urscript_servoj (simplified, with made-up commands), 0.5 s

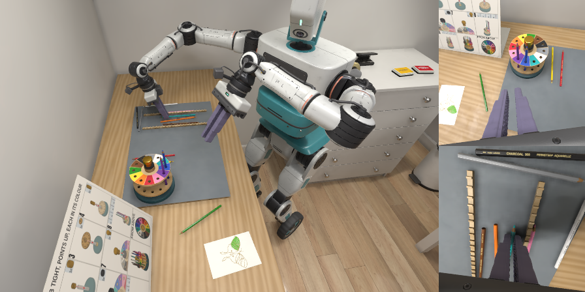R joints 94 61 -106 76 -73 90 -136, 439 -406 864, -27 15 -95, -50 -86 0, 7. L joints 107 24 -83 109 76 -89 75, 506 27 1086, 55 -10 -83, -17 -99 0, 13. Torso joints 344. Base. Camera 854 503 1640, -45 -54 -71, -78 63 2
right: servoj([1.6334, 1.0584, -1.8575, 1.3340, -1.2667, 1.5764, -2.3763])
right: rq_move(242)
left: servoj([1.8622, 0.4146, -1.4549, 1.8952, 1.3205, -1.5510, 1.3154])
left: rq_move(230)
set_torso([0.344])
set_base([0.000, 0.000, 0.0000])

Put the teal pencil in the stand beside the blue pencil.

right: servoj([1.6973, 1.0904, -1.7940, 1.4070, -1.2467, 1.6039, -2.3896])
right: rq_move(255)
